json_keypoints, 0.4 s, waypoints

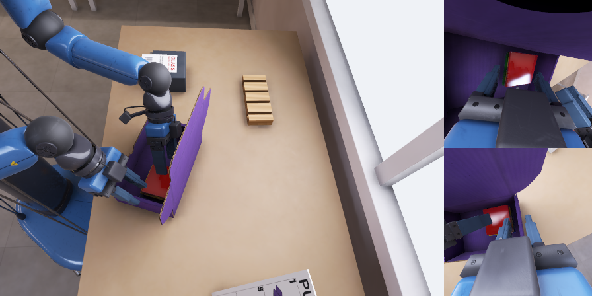R 411 -127 127, 57 -8 -82, -14 -99 0, 32. L 454 -14 71, 18 -54 -82, -11 -84 53, 74. Base. Camera 586 -327 769, 1 48 -88, 99 13 8
{"right": {"points": [343.4, -116.8, 225.2, 415.2, -101.2, 126.8, 407.7, -152.8, 127.0]}, "left": {"points": [432.0, 51.7, 169.3, 448.6, -53.0, 96.0, 459.1, 26.0, 45.9]}, "base": [0.0, 0.0, 0.000]}

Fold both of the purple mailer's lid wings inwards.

{"right": {"points": [343.3, -116.8, 225.3, 415.1, -101.2, 126.9, 407.7, -152.8, 127.1]}, "left": {"points": [414.3, 71.6, 222.6, 432.0, -25.5, 144.5, 440.4, 38.5, 104.0]}}
